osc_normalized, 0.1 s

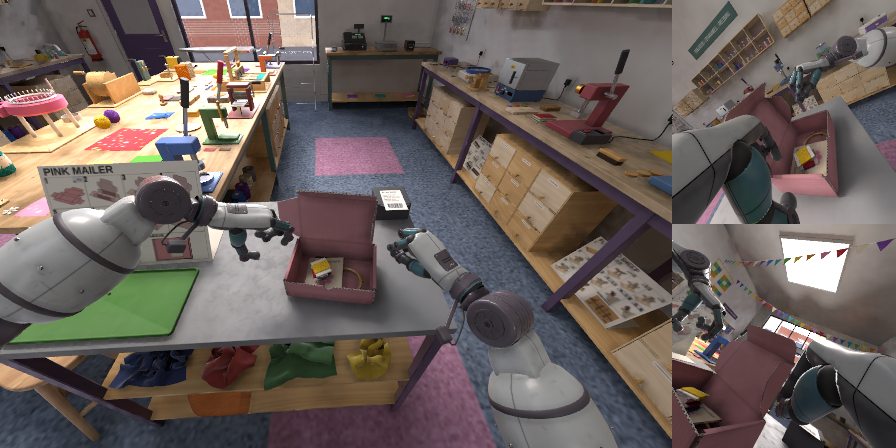R 617 -147 139, 68 40 -62, 54 30 78, 0, tips 20 48 154, 25 64 155, 9 54 93. L 619 162 138, 9 -21 -97, -39 89 -23, 34, tips 23 -20 139, 23 -96 140, 9 -54 92. Base. Head 0 42. Camera 198 0 603, 74 0 -67, 0 -100 0

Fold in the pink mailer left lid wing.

[0.000, 0.000, 0.000, 0.000, 0.000, 0.000, 0.99, 0.000, 0.000, 0.000, 0.000, 0.000, 0.000, 0.000, 0.000, 0.000, 0.000, 0.004, -0.001, -0.003, -0.003, 0.000, 0.42, 0.000, 0.000, 0.000, 0.000, 0.000, 0.000, 0.000, 0.000, 0.000, 0.000, 0.000, 0.000, 0.000, 0.000]
